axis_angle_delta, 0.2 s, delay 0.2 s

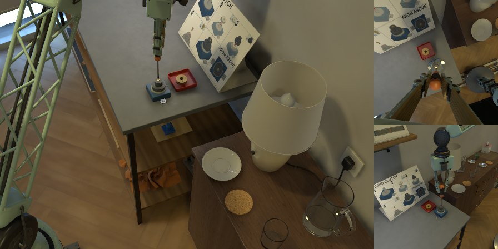R 652 563 258, -5 3 -100, -51 -86 0, 32. Camera 251 -539 1266, 27 56 -78, 92 -39 4

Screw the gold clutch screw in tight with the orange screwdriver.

position: 0.0 0.0 -0.3; rotation: 0.10 -0.24 0.97 0.2; gripper: 0.0
